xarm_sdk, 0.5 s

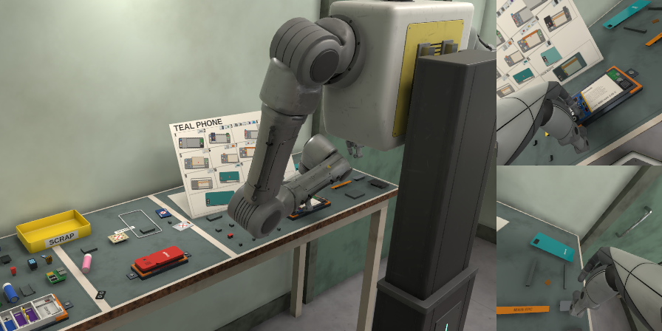R 446 -468 97, 0 0 -100, 88 -48 0, 9, tips 17 32 122, 18 69 124, 7 47 80, -11 44 71. L 362 -99 28, -16 0 -99, -99 3 16, 15, tips 16 -30 123, 17 -75 127, 7 -47 80, -11 -43 71. Base. Camera -518 901 697, 69 -62 -37, -66 -75 2
right.set_servo_cartesian([445.9, -468.2, 97.2, 179.9, 0.0, 61.6])
right.set_gripper_position(76)
right.move_thumb(16.6, 32.2, 122.3)
right.move_index(18.3, 68.6, 123.8)
right.move_middle(6.9, 46.8, 80.1)
right.move_ring(-10.8, 43.5, 71.3)
left.set_servo_cartesian([362.3, -99.0, 28.3, 171.0, -0.1, -91.8])
left.set_gripper_position(120)
left.move_thumb(16.3, -30.1, 122.5)
left.move_index(16.7, -75.1, 127.2)
left.move_middle(6.9, -46.8, 80.1)
left.move_ring(-10.8, -43.4, 71.4)
base.move(0.0, 0.0, 0.0)

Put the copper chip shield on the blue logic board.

right.set_servo_cartesian([446.0, -467.9, 97.5, 179.9, 0.1, 61.6])
right.set_gripper_position(80)
right.move_thumb(16.6, 31.6, 122.7)
right.move_index(18.2, 68.8, 123.9)
right.move_middle(6.8, 46.9, 80.4)
right.move_ring(-10.8, 43.1, 71.3)
left.set_servo_cartesian([371.0, -94.7, 46.8, 176.6, 0.0, -91.8])
left.set_gripper_position(113)
left.move_thumb(16.7, -29.9, 122.6)
left.move_index(17.9, -72.4, 124.1)
left.move_middle(6.9, -46.9, 79.4)
left.move_ring(-10.8, -43.6, 70.8)
base.move(0.2, 0.1, 0.0)
